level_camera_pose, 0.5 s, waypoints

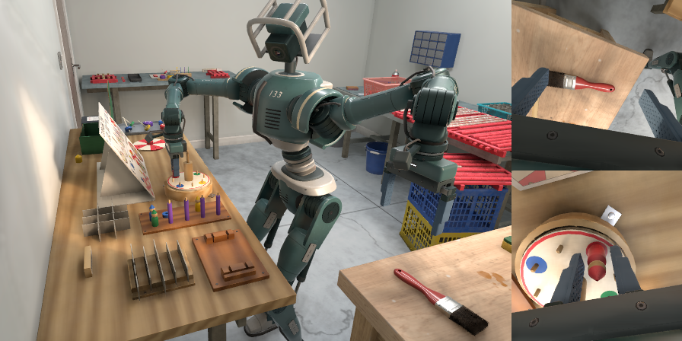R -283 572 1270, 0 100 1, -36 -1 93, 33. L 309 357 625, 0 100 0, -50 0 87, 110. Base. Camera 642, 1 40 91, 100 -3 0
R429643568500600501464499593033 L577589406500600500450500587110 B500500500

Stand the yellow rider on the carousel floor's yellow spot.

R429630567500600501474499597036
